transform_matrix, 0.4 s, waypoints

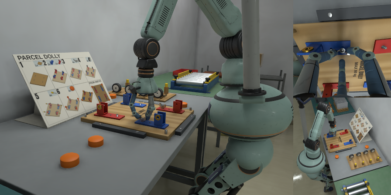R 262 314 846, 1 1 -100, 83 -56 0, 28, tips 0 -21 146, 23 9 147, -19 10 146. Base. Camera -85 1037 1114, 41 -88 -24, -90 -43 2
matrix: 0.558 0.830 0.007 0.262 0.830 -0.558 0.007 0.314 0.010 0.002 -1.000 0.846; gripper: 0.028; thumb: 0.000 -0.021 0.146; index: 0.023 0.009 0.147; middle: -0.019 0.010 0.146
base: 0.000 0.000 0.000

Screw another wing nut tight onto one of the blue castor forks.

matrix: 0.486 0.874 0.005 0.262 0.874 -0.486 0.007 0.314 0.009 0.001 -1.000 0.847; gripper: 0.024; thumb: 0.000 -0.025 0.147; index: 0.006 0.013 0.143; middle: -0.019 0.011 0.147
